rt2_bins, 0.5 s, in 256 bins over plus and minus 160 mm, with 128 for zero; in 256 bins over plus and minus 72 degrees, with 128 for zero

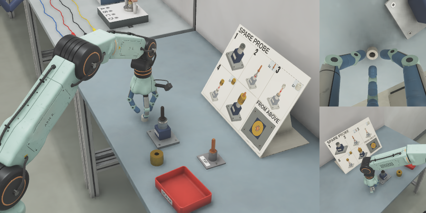R 405 458 42, 0 0 -100, -85 -52 0, 32, tips 0 -24 146, 21 12 147, -21 12 146. Camera 201 -1008 1066, 14 81 -56, 98 -19 -2

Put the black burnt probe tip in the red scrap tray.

0 138 101 205 128 128 122 198 128 128 128 128 128 128 128 128 128
